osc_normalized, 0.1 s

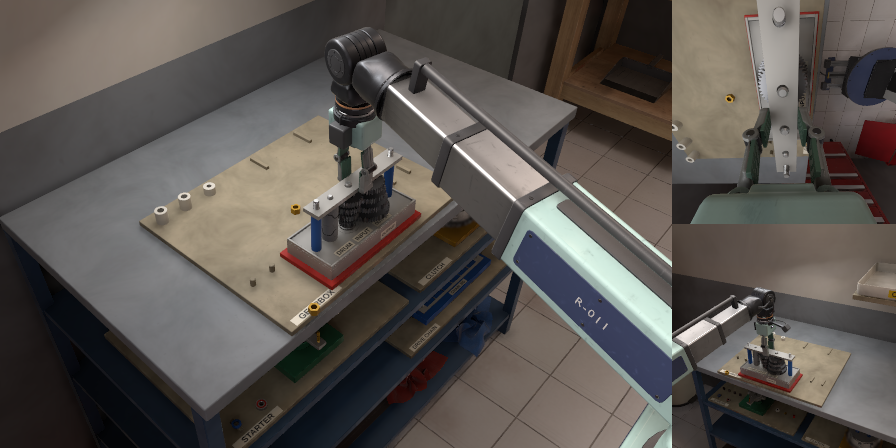R 699 -139 149, 0 -4 -100, -100 -3 0, 33. Base. Camera 125 540 826, 50 -56 -66, -73 -68 1

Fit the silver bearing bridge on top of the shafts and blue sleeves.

[-0.005, -0.002, 0.003, 0.000, 0.000, 0.000, 0.51, 0.000, 0.000, 0.000]
